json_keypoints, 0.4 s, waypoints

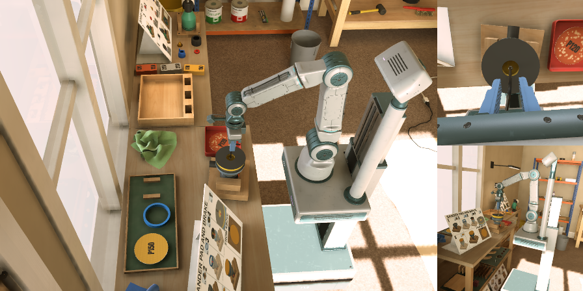R 421 5 248, 2 0 -100, 3 -100 0, 26. Base. Camera 578 1077 1530, -6 -64 -77, -100 7 2
{"arm": {"points": [419.6, 4.3, 368.0, 420.9, 27.5, 248.0, 422.1, -18.5, 248.0]}, "base": [0.0, 0.0, 0.000]}

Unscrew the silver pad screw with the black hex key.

{"arm": {"points": [419.6, 4.0, 367.2, 425.9, 27.6, 247.4, 417.7, -17.7, 246.9]}}
